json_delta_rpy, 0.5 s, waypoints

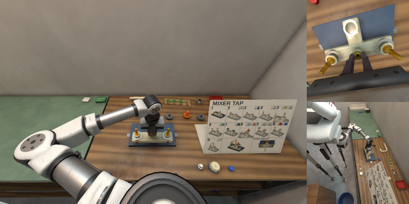R 570 86 886, 0 0 -100, 20 -98 0, 22. Base. Head 11 45. Camera 250 16 1447, 70 14 -70, 20 -98 0

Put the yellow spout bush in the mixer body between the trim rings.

{"arm": {"position": {"x": 0.0, "y": 0.0, "z": 0.2}, "grip": 0.30}, "head": {"pan": 0.1, "tilt": 0.0}}
